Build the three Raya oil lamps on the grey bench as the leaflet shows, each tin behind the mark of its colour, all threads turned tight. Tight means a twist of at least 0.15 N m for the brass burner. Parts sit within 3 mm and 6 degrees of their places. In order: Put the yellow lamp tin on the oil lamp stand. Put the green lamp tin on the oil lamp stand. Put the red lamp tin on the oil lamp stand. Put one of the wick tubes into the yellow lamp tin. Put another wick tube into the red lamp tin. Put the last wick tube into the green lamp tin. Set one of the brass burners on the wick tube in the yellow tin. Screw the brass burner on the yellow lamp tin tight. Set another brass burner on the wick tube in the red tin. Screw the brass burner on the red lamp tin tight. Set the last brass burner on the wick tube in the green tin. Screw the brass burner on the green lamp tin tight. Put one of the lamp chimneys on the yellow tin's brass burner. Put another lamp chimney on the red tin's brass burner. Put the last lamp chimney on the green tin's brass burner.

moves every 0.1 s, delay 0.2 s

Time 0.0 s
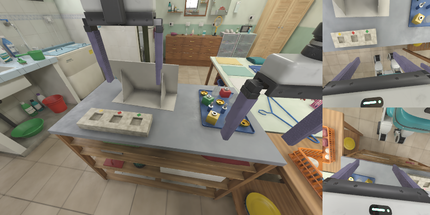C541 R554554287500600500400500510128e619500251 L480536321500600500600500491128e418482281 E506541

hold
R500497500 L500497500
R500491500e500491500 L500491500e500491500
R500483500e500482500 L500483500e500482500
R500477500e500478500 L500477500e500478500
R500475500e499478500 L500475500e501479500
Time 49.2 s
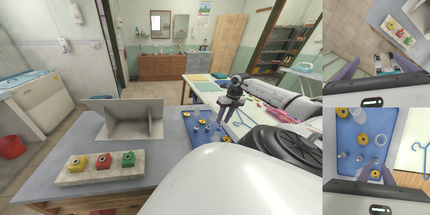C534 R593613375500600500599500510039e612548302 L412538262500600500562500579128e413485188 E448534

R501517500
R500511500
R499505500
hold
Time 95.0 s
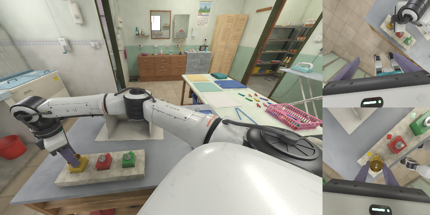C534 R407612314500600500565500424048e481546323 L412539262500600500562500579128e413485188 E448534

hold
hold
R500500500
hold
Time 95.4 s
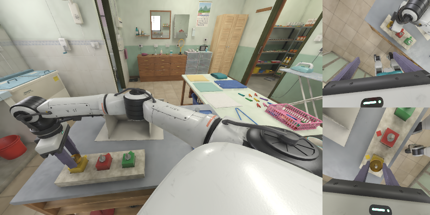C534 R407612314500600500542500409048e481546323 L412539262500600500562500579128e413485188 E448534

hold
hold
R500500500500500500510
R500500500500500500507
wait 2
R500500500500499500500
R500501500500482500500
R500502500500460500500
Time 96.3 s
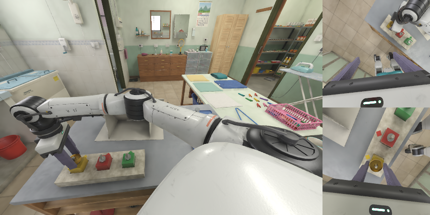C534 R407612314500600500541500409055e481546323 L412539262500600500562500579128e413485188 E448534

R500501500500448500500
R500500500500445500500
R500500500500445500500
R499500500500445500500
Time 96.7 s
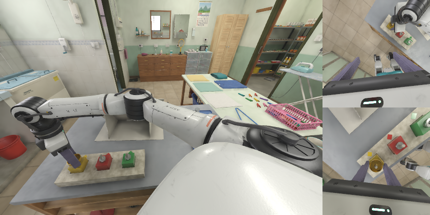C534 R407612314500600500580500440055e481546323 L412539262500600500562500579128e413485188 E448534

R499500500500445500500
R500500500500445501500
R500500500500446501500
R500499500500446500500
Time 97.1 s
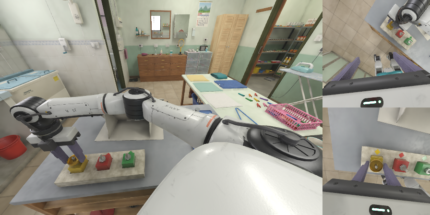C534 R407612314501600500598499519055e481545322 L412539262500600500562500579128e413485188 E448534

R500500500500445500500
R500500500500445500500
R500500500500445500500
R500500500500445500500
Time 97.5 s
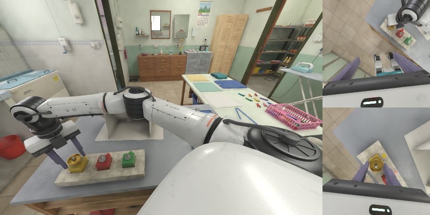C534 R407612314500600500552500585055e481544323 L412539262500600500562500579128e413485188 E448534

R500500500500446500500
R500500500500446500500
R500500500500445500500
R500500500500445500500
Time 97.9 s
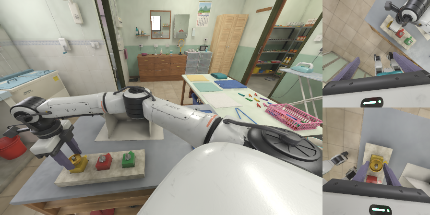C534 R407612314500600500472500596055e481544323 L412539262500600500562500579128e413485188 E448534

R500499500500445500500
R500499500500446500500
R500500500500446500500
R500500501500445500500
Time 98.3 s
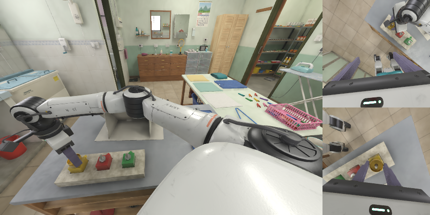C534 R407612314500600500410500544055e481544323 L412539262500600500562500579128e413485188 E448534

R500500501500445500500
R500500500500445500500
R500500500500445500500
R500500500500446500500
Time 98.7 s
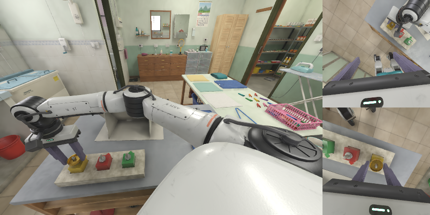C534 R407612314500600500407500463055e482543323 L412539262500600500562500579128e413485188 E448534

R500500500500446500500
R500500500500447500500
R500499499500464500500
R500500499500485500500
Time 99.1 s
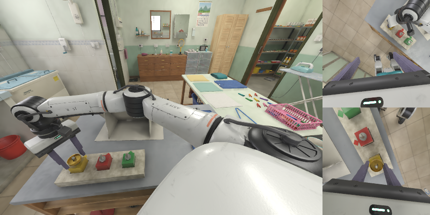C534 R407612314500600500464500407055e482543323 L412539262500600500562500579128e413485188 E448534

R500500500
R500500500500500500484
R500500500
hold
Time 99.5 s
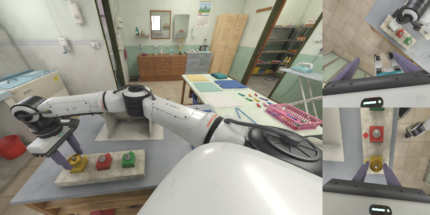C534 R407612314500600500497500400055e481543323 L412539262500600500562500579128e413485188 E448534

hold
hold
hold
R500500500500502500500
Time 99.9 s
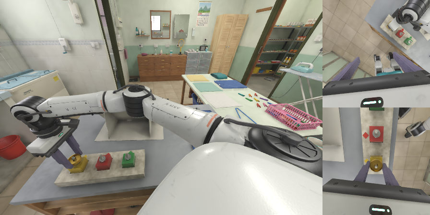C534 R407612314500600500496500400047e481543323 L412539262500600500562500579128e413485188 E448534

R500500500500519500500
R500500500500541500500
R500500500500552500500
R500500500500554500500
R500500500500555499500
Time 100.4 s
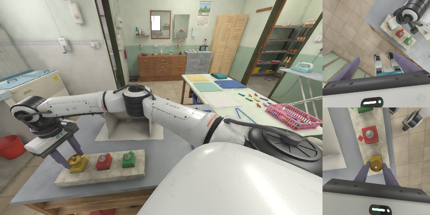C534 R407612314500600500466500406047e482543323 L412539262500600500562500579128e413485188 E448534

R500500501500555499500
R500500500500555500500
R500500500500554500500
R500500500500554500500
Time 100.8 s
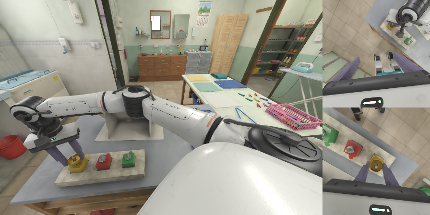C534 R407612314500600500408500461047e481543323 L412539262500600500562500579128e413485188 E448534

R500500500500555500500
R500500500500555500500
R501500501500555500500
R501500501500555499500
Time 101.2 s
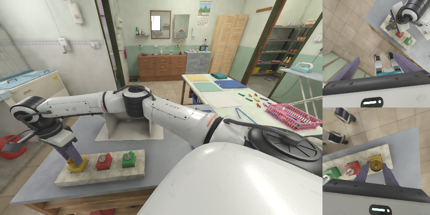C534 R407612314500600500409500542047e481543323 L412539262500600500562500579128e413485188 E448534

R500500501500555499500
R500501500500555500500
R500501500501554500500
R500501500500554500500
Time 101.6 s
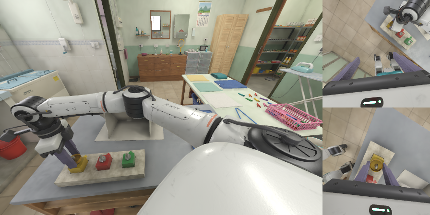C534 R407612314500600499470501595047e481544323 L412539262500600500562500579128e413485188 E448534

R500501500500555500500
R500500500500555500500
R500500500500555500500
R500500500500555500500
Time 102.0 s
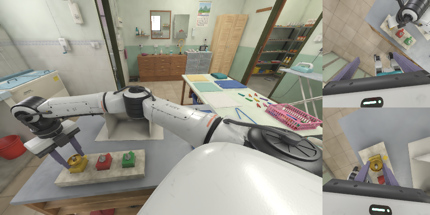C534 R407612314500600500550500587047e481544323 L412539262500600500562500579128e413485188 E448534

R500500500500555500500
R500500500500555500500
R500500500500555500500e501505500
R500500500500554500500
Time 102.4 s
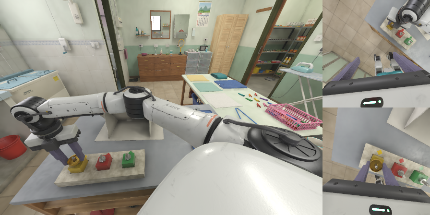C534 R407612314500600500598500521047e481544323 L412539262500600500562500579128e413485188 E448534

R500500501500554500500
R500500501500555500500
R500500501500554500500
R500500501500536500500
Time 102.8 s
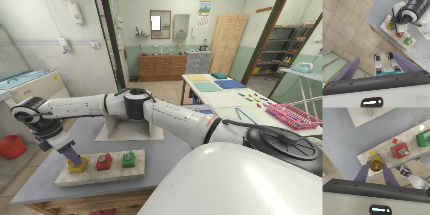C534 R407612314500600500582500443047e482546323 L412539262500600500562500579128e413485188 E448534

R500500501500514500500
hold
hold
R500500500501500500510
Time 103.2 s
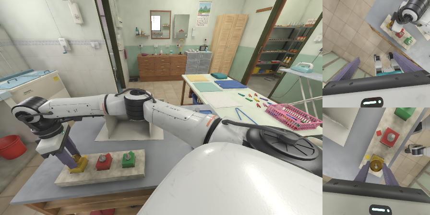C534 R407612314500600499541500409047e482546323 L412539262500600500562500579128e413485188 E448534

R500500500501500500508
hold
hold
R500500500500491500500
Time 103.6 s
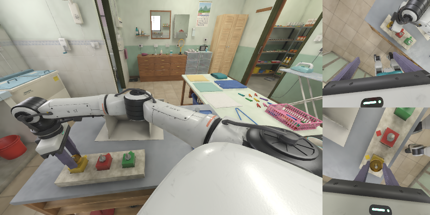C534 R407612314500600500541500409055e482546323 L412539262500600500562500579128e413485188 E448534

R499500500500470500500
R499500500500453500500
R500500499500446500500
R500500500500445500500
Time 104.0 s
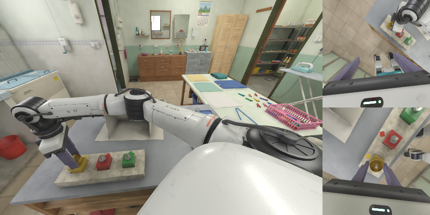C534 R407612314500600500559500419055e481546323 L412539262500600500562500579128e413485188 E448534

R500500500500445500500
R500500500500445500500
R500500499500445500500
R500500500500446500500
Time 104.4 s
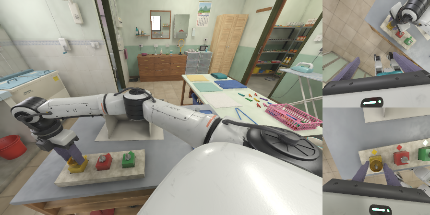C534 R407612314500600500599500488055e481545323 L412539262500600500562500579128e413485188 E448534

R500500500500446500500
R500500500499445500500
R500500500499445500500
R500500500500445501500
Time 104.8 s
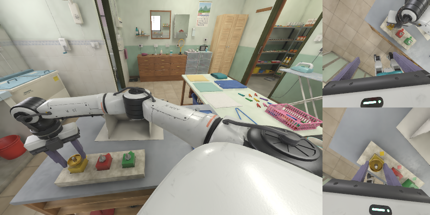C534 R407612314500600500576499565055e481545323 L412539262500600500562500579128e413485188 E448534

R500500500500445501500
R500500500500446500500
R500500500500446500500
R500500500500445500500
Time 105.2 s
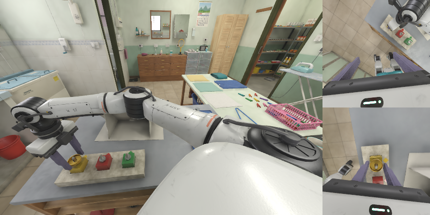C534 R407612314500600500502500600055e482544323 L412539262500600500562500579128e413485188 E448534

R500500500500445500500
R500500500500446500500
R500500500500446500500
R500500501500445500500
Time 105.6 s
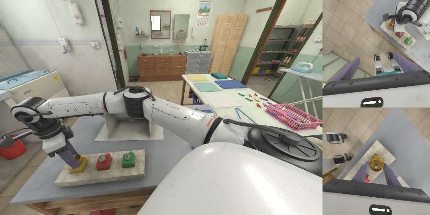C534 R407612314500600500428500569055e481544323 L412539262500600500562500579128e413485188 E448534

R500500501500445500500
R500500500500445500500
R500500500500445500500
R500500500500446500500
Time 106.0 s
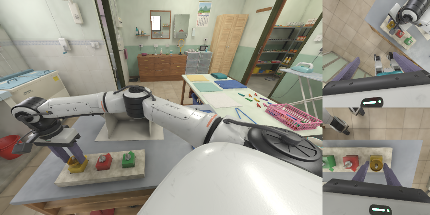C534 R407612314500600500400500494055e481544323 L412539262500600500562500579128e413485188 E448534

R500500500500446500500
R500500500500445500500
R500500500500445500500
R499500500500454500500
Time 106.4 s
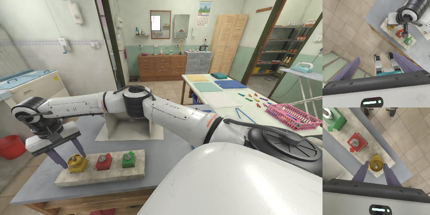C534 R407612314500600500437500422055e481543323 L412539262500600500562500579128e413485188 E448534

R499500499500475500500
R500500499
hold
R500500501500500500483
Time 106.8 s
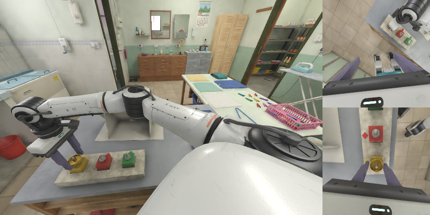C534 R407612314500600500495500400055e481543323 L412539262500600500562500579128e413485188 E448534

hold
hold
R500500499
hold
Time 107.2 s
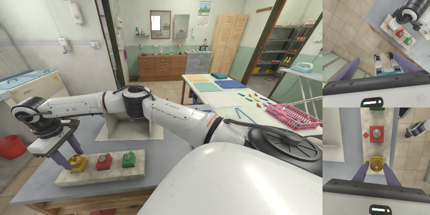C534 R407612314500600500496500400055e481543323 L412539262500600500562500579128e413485188 E448534

hold
R500500500500509500500
R500500500500530500500
R500500500500548500500
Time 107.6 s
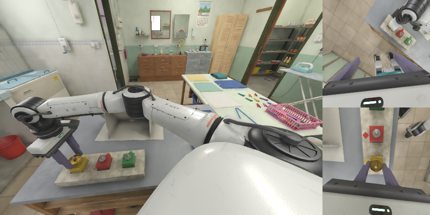C534 R407612314500600500496500400047e481543323 L412539262500600500562500579128e413485188 E448534

R500500500500554500500
R500500500500554500500
R500500500500554500500
R500500500500555500500
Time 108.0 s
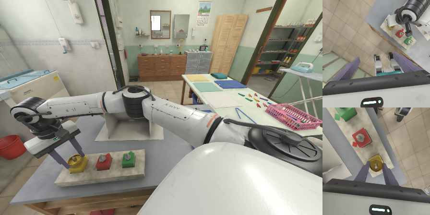C534 R407612314500600500439501421047e481543323 L412539262500600500562500579128e413485188 E448534

R500500500500555501500
R500500500500555501500
R500500500500555500500
R500500500500555500500
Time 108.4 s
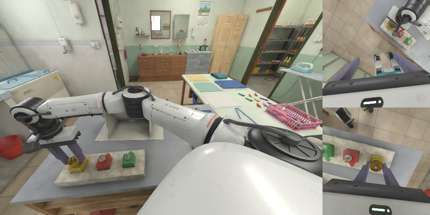C534 R407613314500600500400500491047e481544323 L412539262500600500562500579128e413485188 E448534

R500500500500555500500
R500500501500555500500
R500500501500554500500
R500500501501554500500
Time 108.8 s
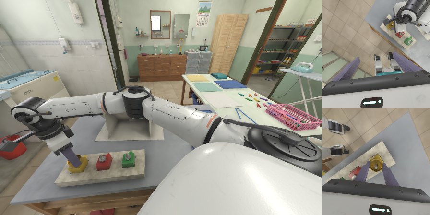C534 R407613314500600500426500568047e481544323 L412539262500600500562500579128e413485188 E448534

R500500501501555500500
R500500501501555500500
R500500501501555500500
R500500501500555500500
